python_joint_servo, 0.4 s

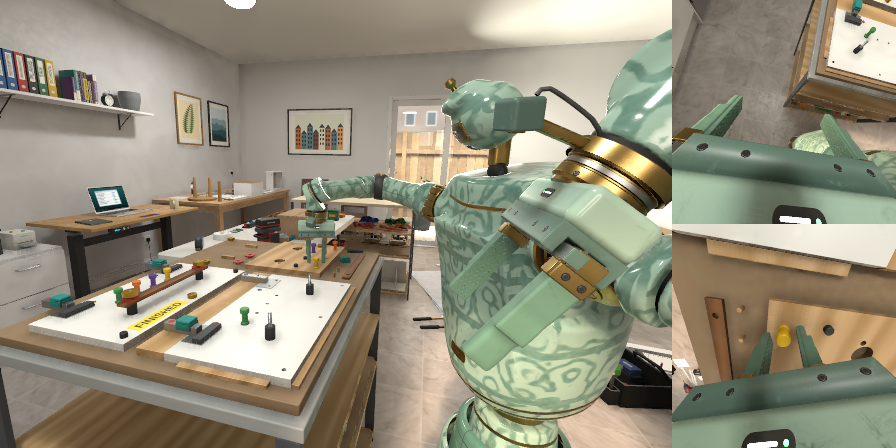R joints 122 75 -108 116 129 -107 -14, 445 -374 66, 0 0 -100, 100 -3 0, 34. L joints 149 100 -89 134 146 -115 55, 369 372 254, 54 -22 -81, -38 -92 -1, 110. Torso joints 227. Base. Camera 520 610 376, -13 -97 -20, -99 13 2
right.servo_j([2.132, 1.309, -1.886, 2.017, 2.248, -1.872, -0.249])
right.gripper.move(0.034)
left.servo_j([2.599, 1.749, -1.546, 2.342, 2.549, -2.002, 0.965])
left.gripper.move(0.110)
torso.move(0.227)
base.move(0.000, 0.000, 0.000)

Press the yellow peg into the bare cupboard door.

right.servo_j([2.113, 1.311, -1.888, 2.022, 2.222, -1.848, -0.258])
left.servo_j([2.599, 1.748, -1.547, 2.341, 2.548, -2.001, 0.964])
